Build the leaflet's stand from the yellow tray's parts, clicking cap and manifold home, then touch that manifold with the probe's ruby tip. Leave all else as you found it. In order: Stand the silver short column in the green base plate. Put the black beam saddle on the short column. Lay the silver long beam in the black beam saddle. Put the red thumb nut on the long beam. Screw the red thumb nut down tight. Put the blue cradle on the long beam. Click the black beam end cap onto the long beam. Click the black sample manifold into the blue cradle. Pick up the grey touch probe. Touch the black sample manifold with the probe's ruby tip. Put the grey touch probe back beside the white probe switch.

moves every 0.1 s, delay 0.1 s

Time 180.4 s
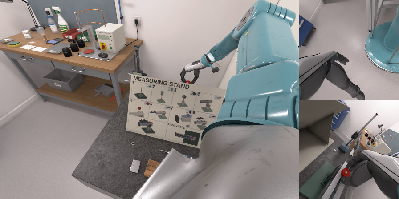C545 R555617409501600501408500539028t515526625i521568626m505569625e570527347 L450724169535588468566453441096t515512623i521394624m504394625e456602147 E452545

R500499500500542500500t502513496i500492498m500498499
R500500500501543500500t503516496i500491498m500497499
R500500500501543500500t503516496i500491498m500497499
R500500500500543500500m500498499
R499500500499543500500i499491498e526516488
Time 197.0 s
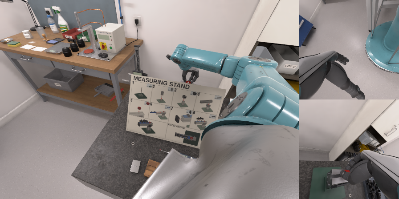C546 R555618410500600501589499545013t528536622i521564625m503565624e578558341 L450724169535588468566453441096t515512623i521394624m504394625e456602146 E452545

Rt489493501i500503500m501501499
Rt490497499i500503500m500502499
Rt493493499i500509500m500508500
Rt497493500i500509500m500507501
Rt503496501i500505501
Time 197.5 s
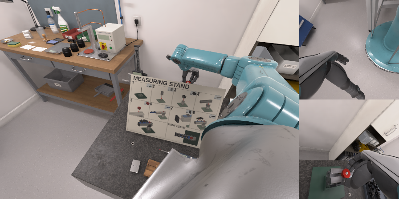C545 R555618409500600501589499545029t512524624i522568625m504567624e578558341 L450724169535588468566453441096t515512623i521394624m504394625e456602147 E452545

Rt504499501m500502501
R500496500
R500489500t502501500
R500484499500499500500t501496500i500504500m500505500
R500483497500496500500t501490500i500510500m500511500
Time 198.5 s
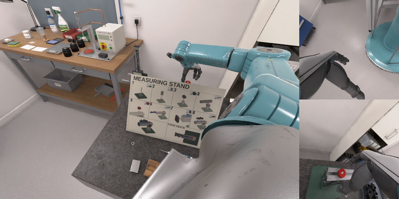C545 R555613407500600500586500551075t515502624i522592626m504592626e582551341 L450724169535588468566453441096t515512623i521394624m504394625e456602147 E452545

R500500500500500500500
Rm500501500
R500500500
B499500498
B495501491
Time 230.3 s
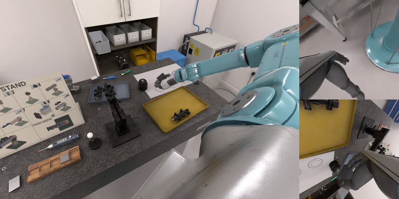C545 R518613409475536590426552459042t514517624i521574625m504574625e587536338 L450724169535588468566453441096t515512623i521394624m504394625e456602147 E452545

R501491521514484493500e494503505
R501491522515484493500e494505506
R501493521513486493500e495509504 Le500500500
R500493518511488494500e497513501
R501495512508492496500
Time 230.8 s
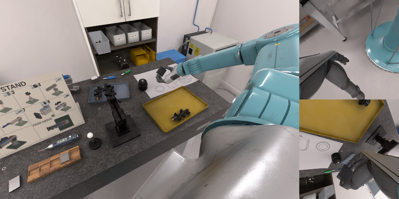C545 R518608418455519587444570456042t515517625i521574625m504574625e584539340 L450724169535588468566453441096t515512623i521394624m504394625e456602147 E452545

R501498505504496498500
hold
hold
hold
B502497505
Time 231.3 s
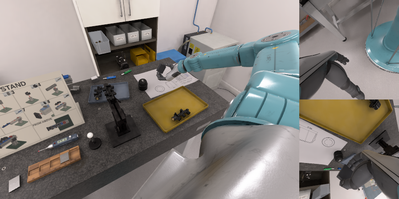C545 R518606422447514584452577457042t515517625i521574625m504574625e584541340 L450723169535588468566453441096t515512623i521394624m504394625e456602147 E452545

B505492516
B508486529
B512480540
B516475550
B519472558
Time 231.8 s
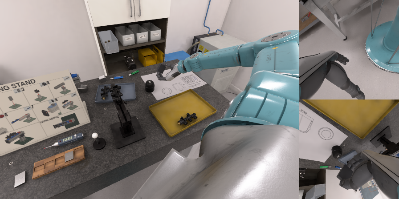C545 R518606422448514584452577458042t515517625i521574625m504574625e584541340 L450724170535588469566453441096t515512623i521394624m504394625e456602147 E452545

B521469565
B523466570
B524464574
B524464576
B524464575
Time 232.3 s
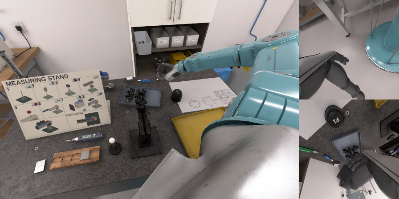C545 R518606422448514584452577457042t515517625i521574625m504574625e584541340 L450723169535588469566453441096t515512623i521394624m504394625e456602147 E452545

B523465571
B521468566
B519471560
B517475552
B513480542
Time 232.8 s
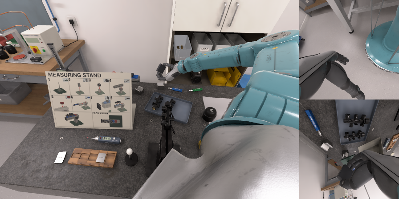C545 R518606422448514584452577457042t515517625i521574625m504574625e584541340 L450723169535588468566453441096t515512623i521394624m504394625e456602146 E452545

B509485531
B506490519
B502496508
hold
hold
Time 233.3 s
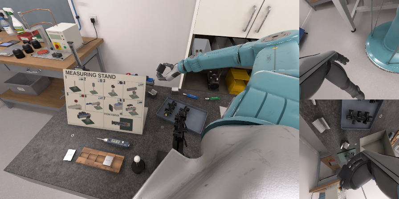C545 R518606422448514584452577457042t515517625i521574625m504574625e584541340 L450723169535588468566453441096t515512623i521394624m504394625e456602146 E452545

hold
hold
hold
hold
hold
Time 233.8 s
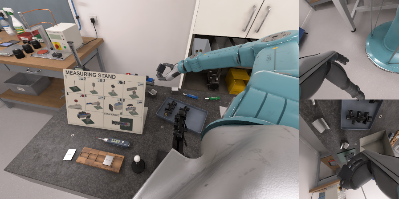C545 R518606422448514584452577457042t515517625i521574625m504574625e584541340 L450723169535588468566453441096t515512623i521394624m504394625e456602146 E452545

R500506498504496498500
R499512496509491495500
R499516495512488494500
R499517494513486493500
R498519494513485493500
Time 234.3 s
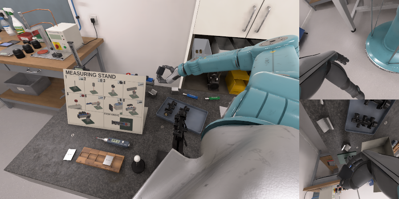C545 R517610421439508579461584461042t515517625i521574625m504574625e584545340 L450723169535588468566453441096t515512623i521394624m504394625e456602146 E452545

R498519495514485493500
R498518495514485493500
R498517495514485492500
R498516495513485492500
R498516496513485493500
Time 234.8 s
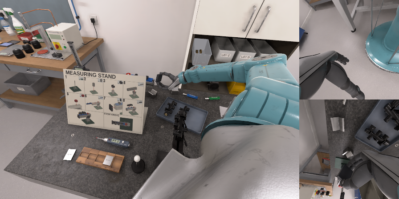C545 R515619417420500560482596476042t515517625i521574625m504574625e584556338 L450723169535588468566453441096t515512623i521394624m504394625e456602146 E452545

R497515497514485493500
R496513498513485493500
R496509499512487493500
R496505500510490495500
R498503501505494497500
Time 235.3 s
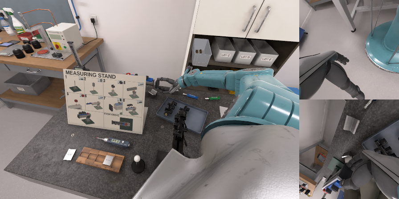C545 R513627415407500536499600497042t515517625i521574625m504574625e580566338 L450723169535588468566453441096t515512623i521394624m504394625e456602146 E452545

hold
hold
R500500499500500500500
hold
R499500500
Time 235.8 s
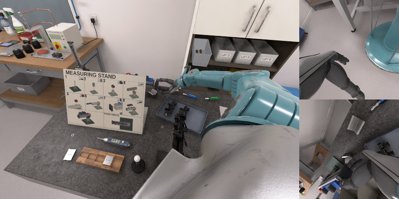C545 R512627415405501531502600502042t515517625i521574625m504574625e578567338 L450723169535588468566453441096t515512623i521394624m504394625e456602146 E452545

R494499502500500501500
R489499504499500502500
R489499504
R491500503
R495500501
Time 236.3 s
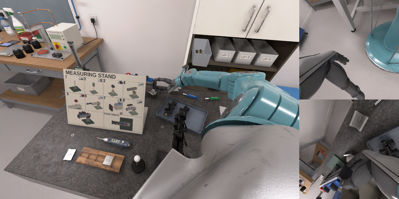C545 R509627416405499531500600501042t515517625i521574625m504574625e576569339 L450723169535588468566453441096t515512623i521394624m504394625e456602146 E452545

hold
Rt501517496i500492499m501495499
hold
hold
R501500499
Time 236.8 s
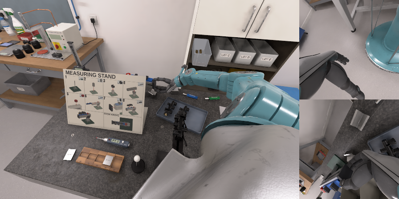C545 R508627416405500531500600501042t515517624i521574625m504574625e575569339 L450723169535588468566453441096t515512623i521394624m504394625e456602147 E452545

R505500498
R507500498
R509499498
R506499498
hold
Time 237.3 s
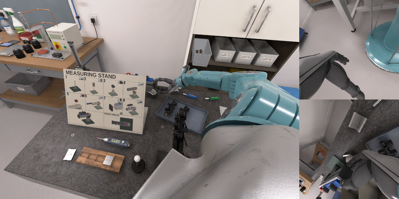C545 R511627415405500531500600501042t515517624i521574625m504574625e577568338 L450723169535588468566453441096t515512623i521394624m504394625e456602147 E452545

hold
hold
R495500502500501500500
R491500503499501499500
R490500503
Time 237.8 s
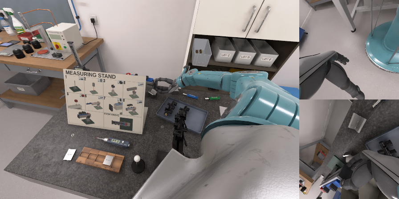C545 R511627415405500532500600501042t515517624i521574625m504574625e578568338 L450723169535588468566453441096t515512623i521394624m504394625e456602147 E452545

R492500503
hold
hold
R499499500
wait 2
R497499501
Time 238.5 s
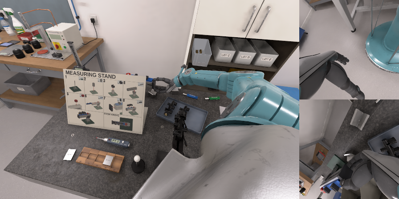C545 R508627416405501532501600500042t515518624i521575625m504575625e575568339 L450723169535588468566453441096t515512623i521394624m504394625e456602146 E452545

R494499502i500490499m500493499
R492499502
R490499502
hold
hold
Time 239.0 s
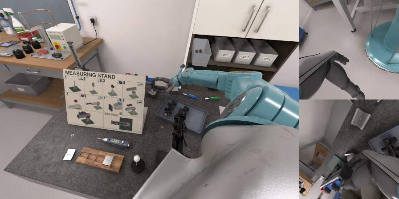C545 R506627417405501532501600500042t515518624i522575626m504575625e574569340 L449723169535588468566453441096t515512623i521394624m504394625e456602147 E452545

hold
hold
R496499500
R499499499
R501499498
R503499498
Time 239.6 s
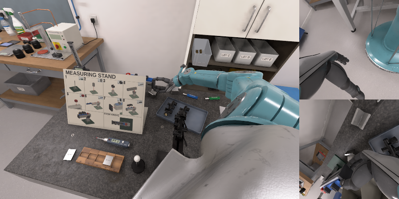C545 R507627417405501532501600500042t515518624i522575626m504575625e575569339 L450723169535588468566453441096t515512623i521394624m504394625e456602146 E452545

R502499498
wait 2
R500499499t501515498i499488498m500491498
hold
R501500499
hold
Rt501509499i499493499m500495499
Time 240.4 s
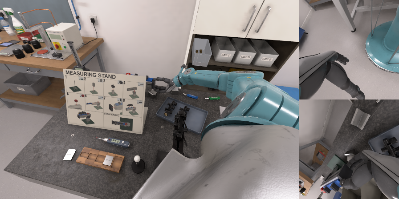C545 R508627416405501532501600500042t515518624i522575626m504575626e575569339 L450723169535588468566453441096t515512623i521394624m504394625e456602146 E452545

R501499499t500502500i500499500m500499500
Rt500499500i500501500m500501500
Rt500499500i500502500m500502500
Rt500498500i500502500m500502500
Rt500497500i500502500m500502500
Rt500493500i500508499m500507499
hold
Rt500495500i499505499
hold
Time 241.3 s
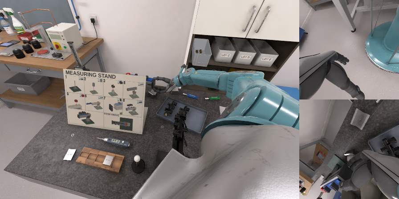C545 R508627416405501532501600500057t515512624i522584626m504583626e576568339 L450723169535588468566453441096t515512623i521394624m504394625e456602147 E452545

R505500498
R518500494i500499500
R526499492499505500500t500501500
R520496492495515501500t500506500i500496500m500498500
R510493494492523503500t500501500i500498500m500499500
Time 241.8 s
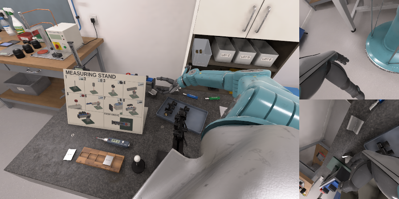C545 R514627414406501534501600500060t515509624i521584625m504585625e580565337 L450723169535588468566453441096t515512623i521394624m504394625e456602146 E452545

R505493497490526505500t500502500i500498500
R505494499490527506500t500507499i500495500m500497499
R506494501489526507500t500499500i500499500m499500500
R506494502489525508500t500499500m500498500
R505495505489525509500
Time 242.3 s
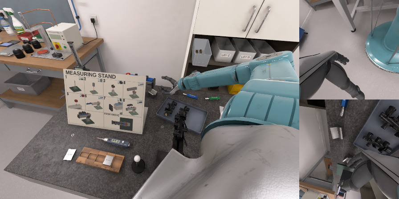C545 R519623414431503572488598485050t515516624i521579625m504582625e587552337 L450723169535588468566453441096t515512623i521394624m504394625e456602147 E452545

R504496506489525510500
R504496508488524511500
R504496509488523512500
R504496510487523513500
R503497510486522514500
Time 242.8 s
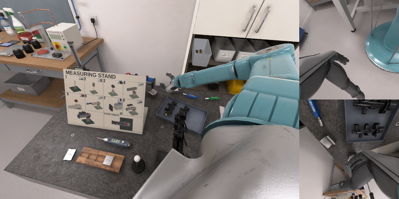C545 R523621419468511594461589476054t515512624i521581625m504582625e585549338 L450723169535588468566453441096t515512623i521394624m504394625e456602147 E452545

R503497511486521514500
R503497511487519513500
R503498509489516511500
R502498507492512509500
hold
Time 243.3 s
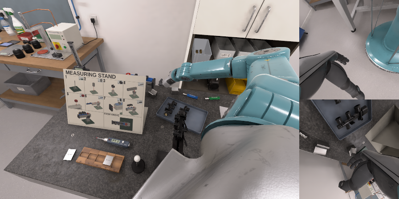C545 R526620424498530595433570476054t515512624i521581625m504582625e583552340 L450723169535588468566453441096t515512623i521394624m504394625e456602146 E452545

hold
R500501500499500500500
hold
R500500500500500500500
hold
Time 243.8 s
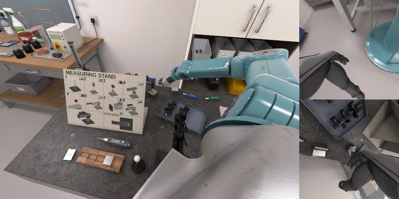C545 R526621425502535594428566477054t515512624i521581625m504582625e583552340 L450723169535588468566453441096t515512623i521394624m504394625e456602147 E452545

hold
hold
B501503495
B501506486
B501510477
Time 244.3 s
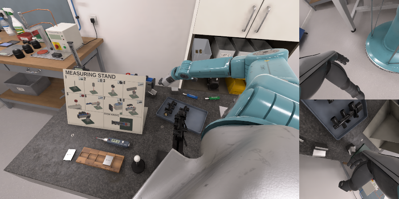C545 R526621425502534594428566477054t515512624i521581625m504582625e583552340 L450723169535588468566453441096t515512623i521394624m504394625e456602146 E452545

B502514470
B503517462
B503520455
B503523449
B504525443
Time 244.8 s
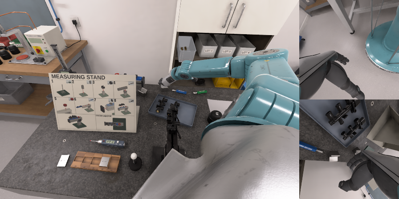C545 R526621425502534594429566477054t515512624i521581625m504582625e584552337 L450723169535588468566453441096t515512623i521394624m504394625e454602147 E452545

B505527437
B506530432
B506532428
B506533424
B506534422
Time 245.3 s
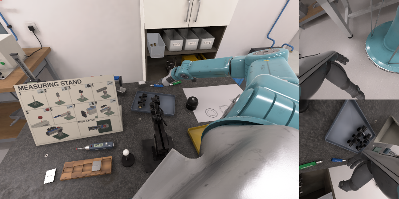C545 R526621425501534594428566477054t515512624i521581625m504582625e585552336 L450723169535588468566453441096t515512623i521394624m504394625e453602147 E452545

B506535421
B507535420
B507535419
B507535420
B507534422
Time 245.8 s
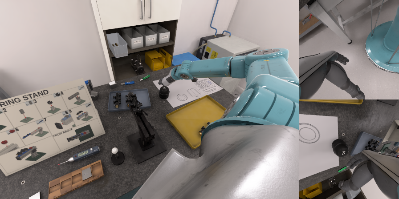C545 R526620425501534594428566477054t515512624i521581625m504582625e583552340 L450723169535588469566453441096t515512623i521394624m504394625e456602147 E452545

B506533424
B505531427
B505530432
B505528437
B505526442
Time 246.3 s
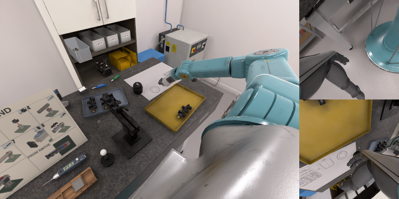C545 R526620425501534594428566477054t515512624i521581625m504582625e583552340 L450723169535588469566453441096t515512623i521394624m504394625e456602147 E452545

B504523447
B503520454
B502517461
B502514469
B502510477
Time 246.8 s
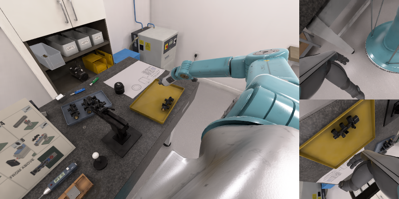C545 R526620425501534594429566477054t515512624i521581625m504582625e584552338 L450723169535588468566453441096t515512623i521394624m504394625e455602147 E452545

B501506485
B500503492
hold
hold
hold
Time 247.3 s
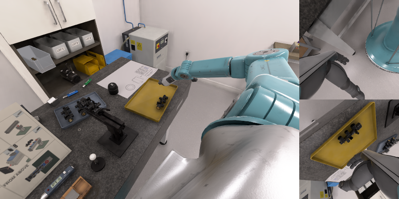C545 R526620425502534594429566477054t515512624i521581625m504582625e583552340 L450723169535588468566453441096t515512623i521394624m504394625e456602147 E452545

hold
hold
R497501496496504503500
R494502491492509507500
R491502487489513511500
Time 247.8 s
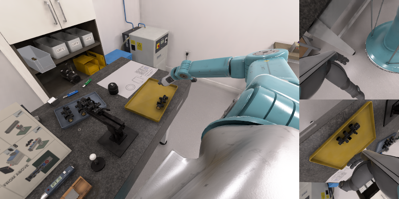C545 R526621425503536593427565477054t515512624i521581625m504582625e583552340 L450723169535588468566453441096t515512623i521394624m504394625e456602147 E452545

R490503485487516513500
R489503484485516513500
R489504485484515513500
R490504486483515513500
R491505487483515513500
